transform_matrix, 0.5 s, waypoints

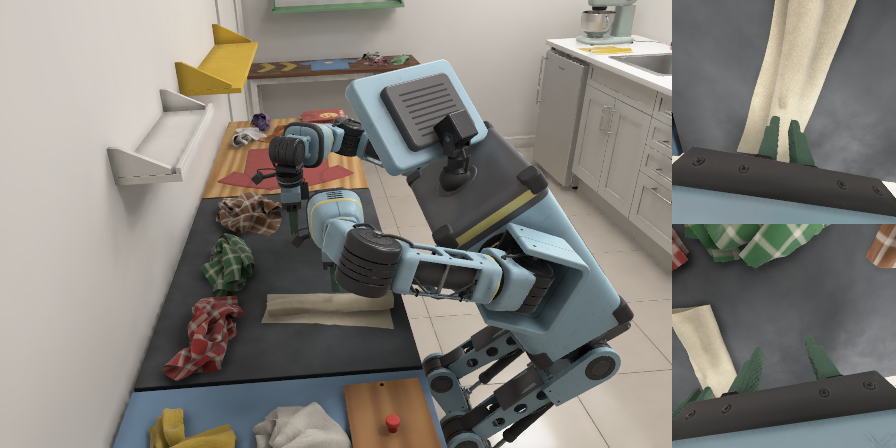R 528 -172 937, -1 -5 -100, 0 -100 5, 56. L 435 30 876, -2 1 -100, -7 -100 -1, 14. Base. Camera 476 1108 1600, -4 -88 -46, -100 7 -4
right matrix: 1.000 0.002 -0.013 0.528 0.001 -0.999 -0.053 -0.172 -0.013 0.053 -0.999 0.937; gripper: 0.056
left matrix: 0.997 -0.072 -0.019 0.435 -0.072 -0.997 0.010 0.030 -0.020 -0.009 -1.000 0.876; gripper: 0.014
base: 0.000 0.000 0.000

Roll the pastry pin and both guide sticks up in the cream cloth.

right matrix: 1.000 0.002 -0.021 0.521 0.001 -1.000 -0.026 -0.226 -0.021 0.026 -0.999 0.944
left matrix: 0.996 -0.088 -0.018 0.441 -0.087 -0.996 0.011 0.017 -0.019 -0.010 -1.000 0.869
